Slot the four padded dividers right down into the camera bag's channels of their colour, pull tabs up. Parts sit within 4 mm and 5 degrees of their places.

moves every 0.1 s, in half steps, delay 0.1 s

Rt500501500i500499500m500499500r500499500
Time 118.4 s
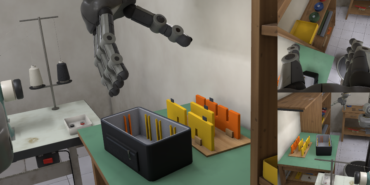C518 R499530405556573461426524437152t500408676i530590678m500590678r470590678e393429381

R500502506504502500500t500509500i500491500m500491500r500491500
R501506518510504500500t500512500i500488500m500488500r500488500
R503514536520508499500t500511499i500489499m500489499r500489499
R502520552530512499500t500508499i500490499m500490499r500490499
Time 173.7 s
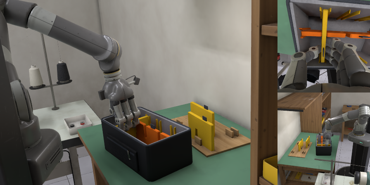C518 R472613523511599502556496417006t500483675i530512678m500512678r470512678e376500520

Rt500526487
hold
Rt500520491i500488495m500488495r500488495
Rt500507497i500496498m500496498r500496498
R500498500t500499500i500501500m500501500r500501500
Rt500498500i500502500m500502500r500502500
Rt500497500i500503500m500503500r500503500
Rt500496500i500504500m500504500r500504500
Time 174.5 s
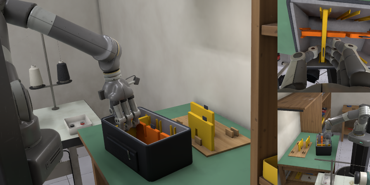C518 R472613523511599502556496417011t500480675i530514678m500514678r470514678e376500520

Rt500495500i500506500m500506500r500507500
Rt500497500
R500496500t500499500
R500490500
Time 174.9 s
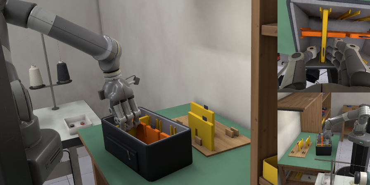C518 R472613523511599502556496417020t500476675i530520678m500520678r470520678e376500519

R500478500m500501500
R502464500500498498500
R512452498502492496500
R526448495506486494500
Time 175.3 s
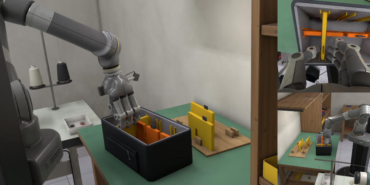C518 R473607523512599503557496418021t500476675i530521678m500521678r470521678e374497516

R542450493508478488500
R554456492511468480500
R564466490511462472500
R579476487509456468500
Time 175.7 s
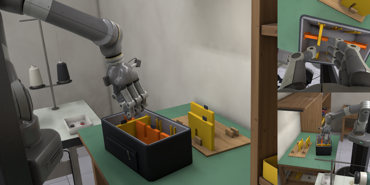C518 R483596522521597513571494430021t500476675i530521678m500521678r470521678e380487506

R588484487503452466500
R592490487497452468500
R588492489491454474500e581472471
R584496491487458482500e568502514
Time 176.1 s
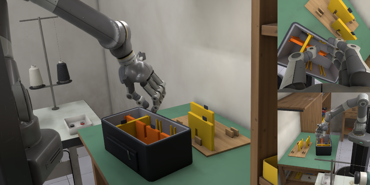C518 R502593520536590525588476459021t500476675i530521678m500521678r470521678e397477495

R578500495482462489500e561524544
R576502495480462497500e566540562
R574504493480462505500e574552569
R574508493482464513500e588562567
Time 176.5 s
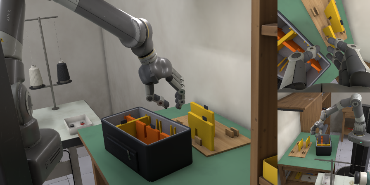C518 R520593518533592523594468491021t500476675i530521678m500521678r470521678e412485508

R572508494481464519500e602570560
R570510494481464523500e611572544
R564516494483466525500e613564518
R556522494487470526500e610552494
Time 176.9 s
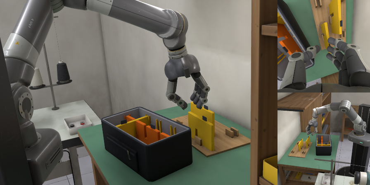C518 R535595517513598515596484522021t500476675i530521678m500521678r470521678e435500517

R542520495493476520500e589534479
R528516497498484514500e563522478
R514510498498492508500
R506508500
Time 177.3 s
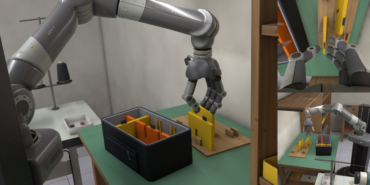C518 R543599516496599510593500538021t500476675i530521678m500521678r470521678e450506514

R500506502
hold
hold
hold
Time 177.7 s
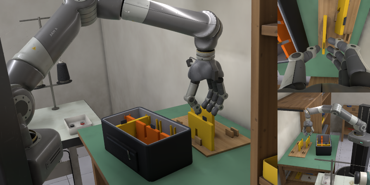C518 R543600516496599510592500538021t500476675i530521678m500521678r470521678e450506514

R500506500t500496501i500505500m500505500r500504500
R500512500
R500522500
R500532500t500498500
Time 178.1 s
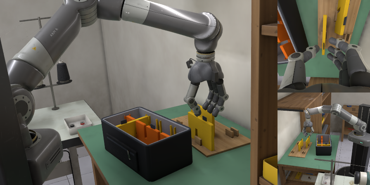C518 R543603516496599510592500538029t500473676i530525678m500525678r470525678e451508514

R500536500r500501500
R500536500
R500532500
R500526500
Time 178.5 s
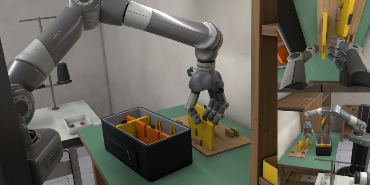C518 R543611516496599510593500538030t500472676i530526678m500526678r470526678e453511516

R500518500
R500510500
hold
hold
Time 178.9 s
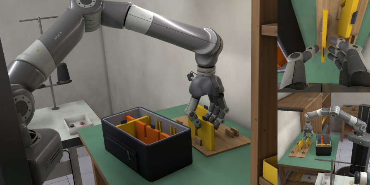C518 R543613516496599510592500538030t500472676i530526678m500526678r470526678e453512516

hold
Rt500505500i500495500m500495500r500495500
hold
Rt500505500i500495500m500495500r500495500
Rt500505500i500495500m500495500r500494500
Rt500505500i500495500m500495500r500495500
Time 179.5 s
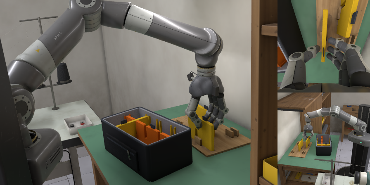C518 R543613516496599510592500538020t500477676i530521678m500521678r470521678e453512516

Rt500505500i500495500m500495500r500494500
Rt500505500i500495500m500495500r500494500
Rt500505500i500495500m500495500r500494500
Rt500501500i500495500m500495500r500499500
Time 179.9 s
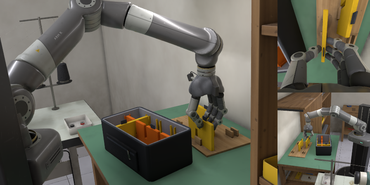C518 R543613516496599510592500538010t500482676i530515678m500515678r470514679e453512516

Rt500506498i500497499m500498499r500496498
Rt500517492i500492496m500493496r500491495
Rt500528486i500487494m500487494r500485494
R500498500t500530484i500485493m500485494r500484493
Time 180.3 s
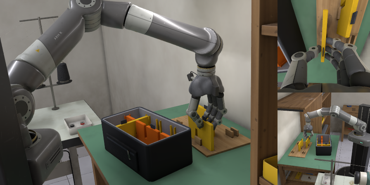C518 R543613516496599510592500538007t500483676i530514678m500513678r470513678e453512516

R500490500
R498478498502498498500t500528485
R494468498502498494500i500485493
R488452496504500488500e462464499
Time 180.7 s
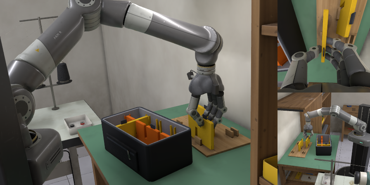C518 R543610516497599510592499539006t500484675i530513678m500513678r470513678e451508515

R482436493507500482500
R472426489511500474500
R461424485513502466500
R451432480511508464500
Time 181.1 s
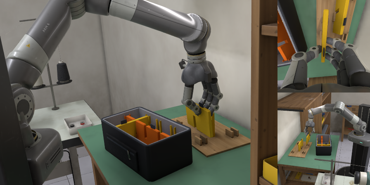C518 R539596514514598517591481538006t500484675i530513678m500513678r470513678e433493511

R445446478509514470500e392420438
R445462478507520478500e407430425
R447474480502528488500e420452441
R447484484500532496500e429474468
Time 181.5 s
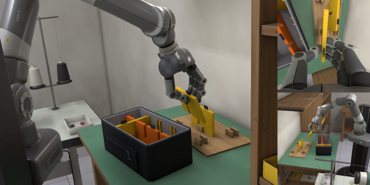C518 R527585509536591521588460524006t500484675i530513678m500513678r470513678e412478496

R442492486498538502500e428502512
R439494482496550508500
R441492484496556512500
R442490486497558516500
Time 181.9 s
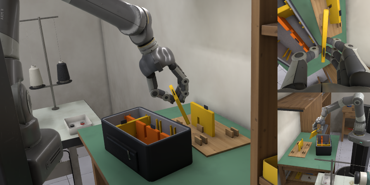C518 R514583505538592508592462494006t500484675i530513678m500513678r470513678e395482504

R451490480499556518500
R455490476501556520500
R459492477503556522500
R461492475507556524500
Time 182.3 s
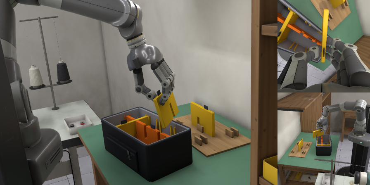C518 R503581500526596495586474456006t500484675i530513678m500513678r470513678e389492515

R467492473509552524500
R473492473507548522500
R479494479505540518500
R484496485506532512500
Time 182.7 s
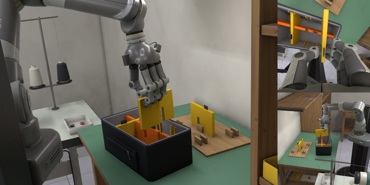C518 R495580495509599495566490425006t500484675i530513678m500513678r470513678e394493517

R490498490504522508500
R496500494502512506500
hold
R500500500500502500500
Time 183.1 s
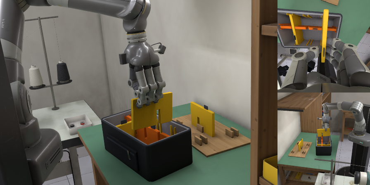C518 R493580493503600496555496417006t500484675i530513678m500513678r470513678e397493518

hold
hold
hold
R502504500500498500500
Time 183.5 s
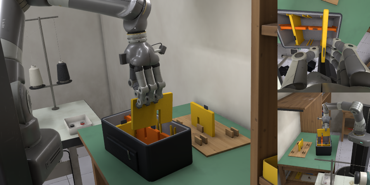C518 R493580493503600496554495416006t500484675i530513678m500513678r470513678e397493518

R502508502500496502500
R502512502
R504518500
R506520502502500498500
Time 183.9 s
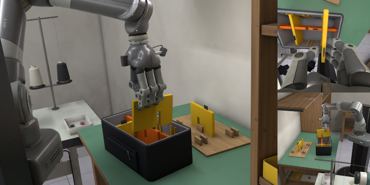C518 R494583493502600496556496417006t500484675i530513678m500513678r470513678e398493518

R506518506502500496500
R502520500502500494500
R494526496504500492500
R492534494506500490500
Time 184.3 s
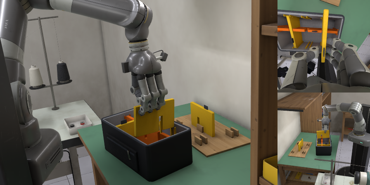C518 R494588493506600499556496417006t500484675i530514678m500513678r470513678e398495519

R492542496506500490500
R492550496504500492500e497518516
R494556498i500484493m500485493e505520518
R498558498e515518517
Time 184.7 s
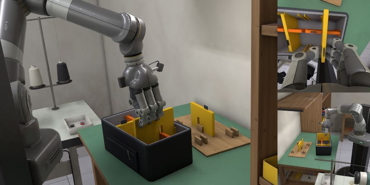C518 R493599493511599502556496417006t500484675i530514678m500513678r470513678e397498522

R500556498e519516517
R500548500502500498500e518516515
R500542500e516514513
R498532500e512510508
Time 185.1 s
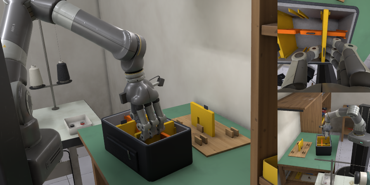C518 R493610492511599503556496417006t500484675i530513678m500513678r470513678e402501526

R500520500
R500512500
R500508500
R500504500
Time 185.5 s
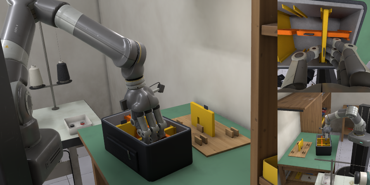C518 R493613492511599503556496417006t500484675i530513678m500513678r470513678e403502527

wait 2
Rt500514494i500492497m500492497r500492497
R500500500t500499500i500499500m500499500r500499500
Rt500499500i500501500m500501500r500501500
Rt500498500i500503500m500503500r500503500
Rt500497500i500504500m500504500r500504500
